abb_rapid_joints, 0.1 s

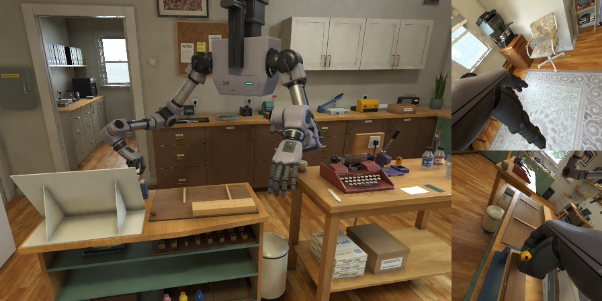R joints 11 33 83 67 -110 -110, 376 -410 979, 0 0 -100, -39 92 0, 20, tips 15 30 124, 22 64 125, 5 65 125, -12 42 56, -28 39 52. L joints 6 21 119 18 -86 10, 488 350 1125, 0 0 -100, -100 0 0, 96, tips 15 12 123, 26 -105 124, 5 -106 125, -16 -106 122, -40 -102 103. Torso joints 666. Base. Camera 1244 581 1478, -83 -47 -30, -49 87 -1
T_ROB_R: MoveAbsJ [10.7,33.0,82.6,66.9,-109.7,-109.6], vmax, fine, tool0;
T_ROB_R: g_MoveTo 19.6;
T_ROB_R: Set_thumb [15.1,29.9,124.1];
T_ROB_R: Set_index [21.9,63.5,124.9];
T_ROB_R: Set_middle [5.0,65.4,125.1];
T_ROB_R: Set_ring [-11.7,42.3,56.5];
T_ROB_R: Set_little [-27.6,39.5,51.7];
T_ROB_L: MoveAbsJ [5.7,21.4,118.8,18.2,-85.7,10.2], vmax, fine, tool0;
T_ROB_L: g_MoveTo 96.0;
T_ROB_L: Set_thumb [15.0,12.0,123.1];
T_ROB_L: Set_index [25.9,-105.4,124.4];
T_ROB_L: Set_middle [5.0,-106.2,125.3];
T_ROB_L: Set_ring [-16.1,-106.4,121.7];
T_ROB_L: Set_little [-39.7,-102.0,103.2];
Set_torso [665.7];
Set_base [0.0,0.0,0.0];

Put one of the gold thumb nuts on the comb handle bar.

T_ROB_R: MoveAbsJ [10.9,32.9,82.2,66.8,-109.7,-109.9], vmax, fine, tool0;
T_ROB_R: g_MoveTo 4.6;
T_ROB_R: Set_thumb [16.2,45.5,119.3];
T_ROB_R: Set_index [21.1,55.9,122.8];
T_ROB_R: Set_middle [5.0,57.2,122.1];
T_ROB_R: Set_ring [-11.5,41.9,56.7];
T_ROB_R: Set_little [-27.4,39.5,51.6];
T_ROB_L: Set_thumb [15.0,11.9,123.1];
Set_base [-0.1,0.1,0.0];
